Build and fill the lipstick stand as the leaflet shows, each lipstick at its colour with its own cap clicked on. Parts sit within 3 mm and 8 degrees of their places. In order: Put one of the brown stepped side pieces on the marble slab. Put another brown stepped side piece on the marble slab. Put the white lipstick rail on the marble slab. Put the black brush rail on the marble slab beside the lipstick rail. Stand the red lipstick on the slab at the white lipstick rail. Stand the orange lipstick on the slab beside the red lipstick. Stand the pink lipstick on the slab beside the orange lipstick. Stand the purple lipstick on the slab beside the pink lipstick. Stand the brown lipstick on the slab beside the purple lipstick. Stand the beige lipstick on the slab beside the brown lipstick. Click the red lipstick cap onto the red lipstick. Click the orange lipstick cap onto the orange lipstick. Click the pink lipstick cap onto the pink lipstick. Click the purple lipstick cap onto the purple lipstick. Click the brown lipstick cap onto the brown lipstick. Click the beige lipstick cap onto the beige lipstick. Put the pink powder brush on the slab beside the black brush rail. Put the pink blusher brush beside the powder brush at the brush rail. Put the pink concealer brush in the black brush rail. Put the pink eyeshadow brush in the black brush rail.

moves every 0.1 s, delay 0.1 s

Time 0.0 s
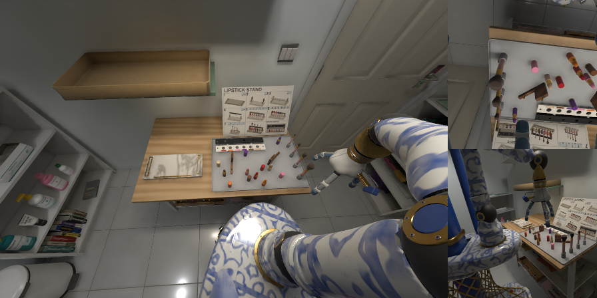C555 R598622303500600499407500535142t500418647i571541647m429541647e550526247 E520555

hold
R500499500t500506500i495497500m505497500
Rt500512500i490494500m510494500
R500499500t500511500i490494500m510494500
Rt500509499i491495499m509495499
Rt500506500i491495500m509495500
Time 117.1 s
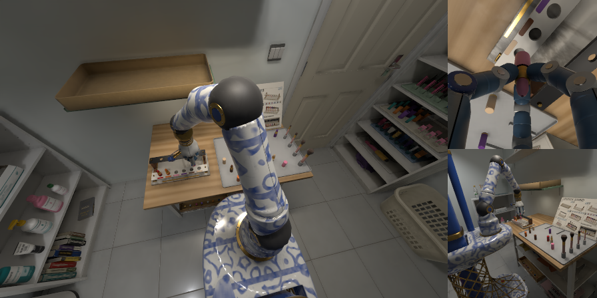C553 R462656349501600500476500597010t500487646i512507646m489506646e507541306 E489554

R448506494500517501500
R457517495501514501500
R469526496501510501500
R484526498500506501500
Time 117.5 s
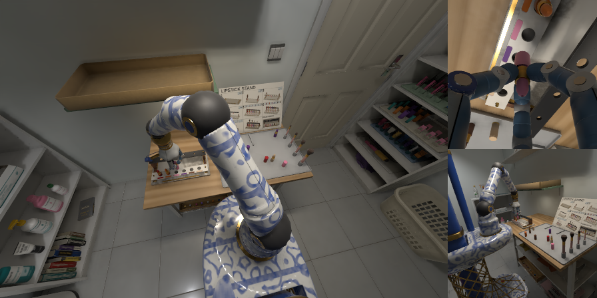C553 R443662347502600500497500600010t500487646i512507646m489506646e494550308 E489554

R496520500500502501500
R501512501
R501506501t500507497i494495496m508494495
R501502500
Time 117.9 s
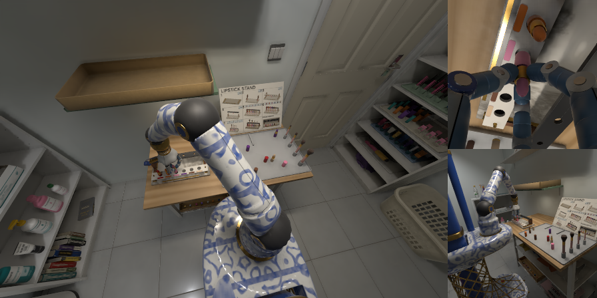C553 R441669347501600500499500600011t500487646i512507646m489506646e491553310 E489554

R501500500
Rm507494496
hold
hold
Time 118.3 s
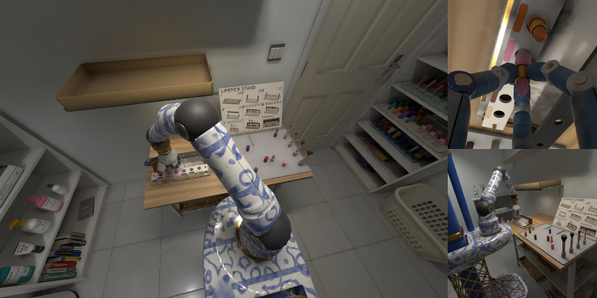C553 R442669347501600500499500600011t500486646i512506646m489506646e491553310 E489554

R499501500500500499500
R498502500499500498500
R498504500
R500505500500500499500
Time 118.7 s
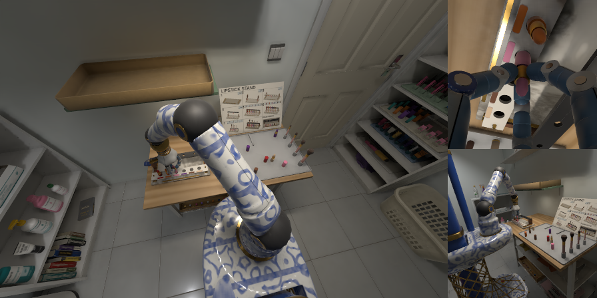C553 R441670347503600499499501600011t500486646i512506646m489506646e490554311 E489554

R500505500
R500505499
R500504499
R500504500
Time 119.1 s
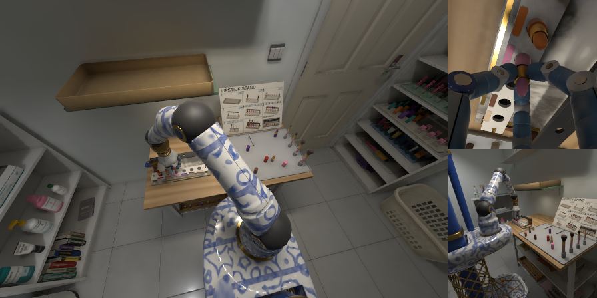C553 R441672347503600500499500600011t500486646i512506646m489506646e489556311 E489554

R500505500
R500505500
R500504500i493496497m507493496
R500504500
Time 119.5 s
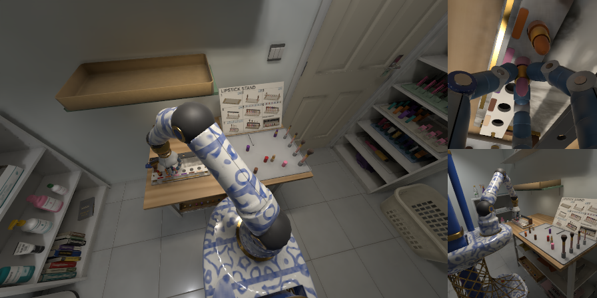C553 R441674347503600500499500600011t500486646i512507646m489506646e488557312 E489554

R500503500
R500500500t500509496i492495496m509493495
hold
hold
R501500500m510493494
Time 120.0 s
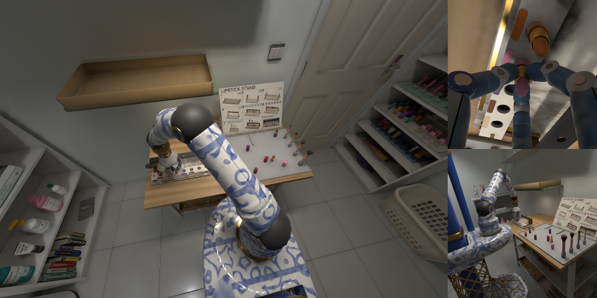C553 R441674347503600500499500600011t500487646i512507646m489506646e488557312 E489554

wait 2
Rt500507497i493496497m508494496
Rt500503499i497498499m503498499
Rt500499500i501500500m499500500
Rt500499500i501501500m499501500
Rt500498500i502501500m498501500
Rt500498500i502501500m498501500
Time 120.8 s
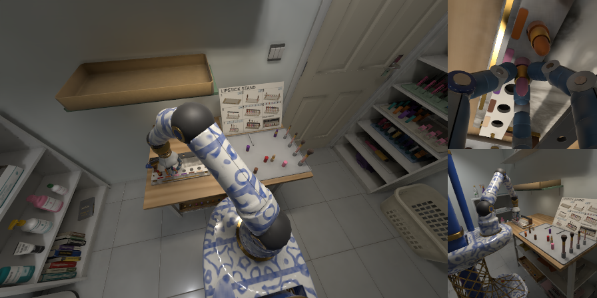C553 R441674347503600500499500600014t500485647i513507646m487507647e488557312 E489554

Rt500497500i503502500m497501500
Ri502501500m497502500
hold
Rt500499500
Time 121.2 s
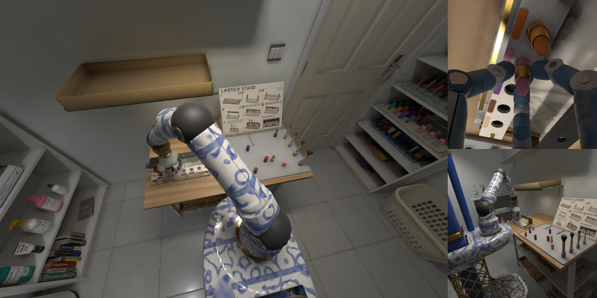C553 R441674347503600500499500600020t500482647i516509646m484509647e488557312 E489554

R500499500t500498500i501501500m498501500
R500493500t500497500i502502500m498502500
R500484500
R500473500
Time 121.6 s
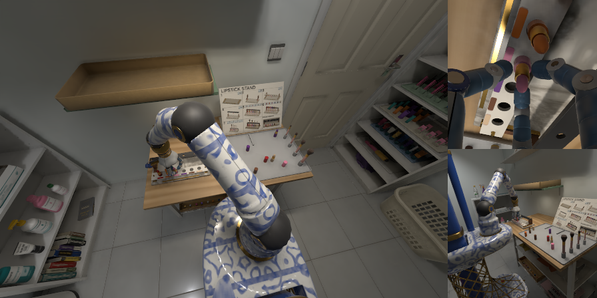C553 R441671347503600500499500600025t500479647i517510646m482510647e489555311 E489554

R503467501t500498500i502501500m498501500
R519474508500501500500t500498500i503501500m498501500
R537487517t500498500m498501500
R548495523500501500500
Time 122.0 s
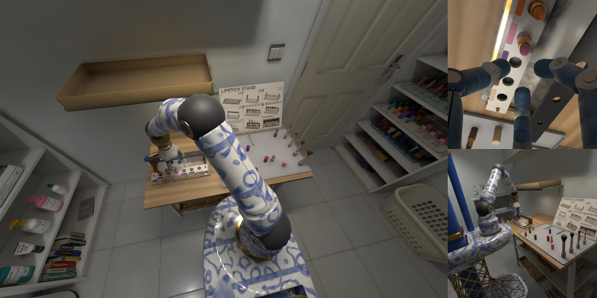C553 R449661350503600500500500600029t500477647i520511646m481511647e497548309 E489554

R550499524500502499500
R550500523501502499500
R549500523
R550500523501502499500
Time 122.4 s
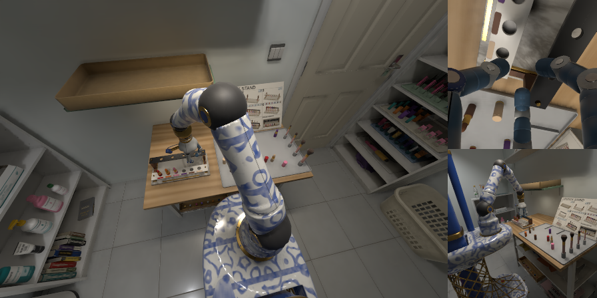C553 R473661361503600501502499600031t500477647i520512646m480512647e507544311 E489554

R550500524
R550500524500502499500
R550500524
R550499523501502500500
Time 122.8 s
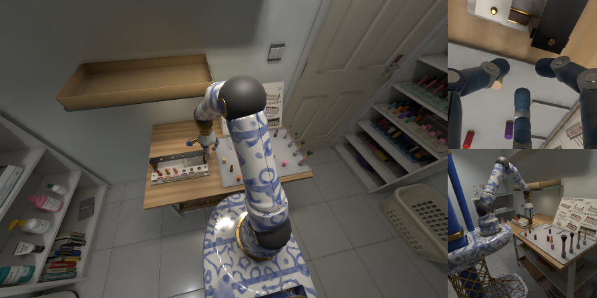C553 R493661370503600501504499600031t500477647i520512646m480512647e517543315 E489554

R550499523
R549500523501502499500
R549500523501502499500
R550500523501502499500
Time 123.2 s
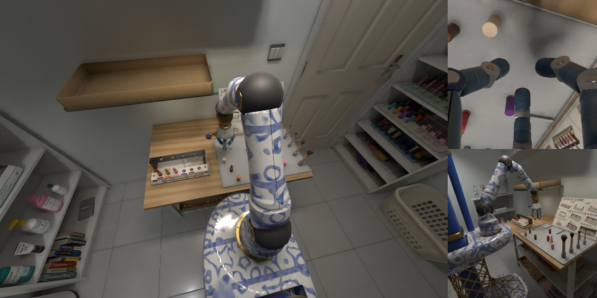C553 R514661380503600502507498600031t500477647i520512646m480512647e526544319 E489554

R550500523
R550500523501502499500
R550500523
R549500523501502500500
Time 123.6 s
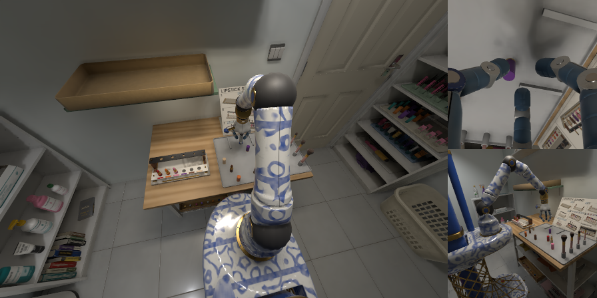C553 R538661391504600502510497599031t500477647i520512646m480512647e535548324 E489554

R549500523501502500500
R550499523502502499500
R551499523
R550500522501502499500
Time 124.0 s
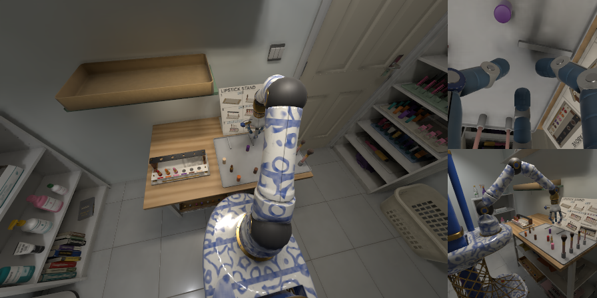C553 R558660400504600504512496599031t500477647i520512646m480512647e545554330 E489554

R550500522
R549500523501502500500
R549500523502502500500
R546503521
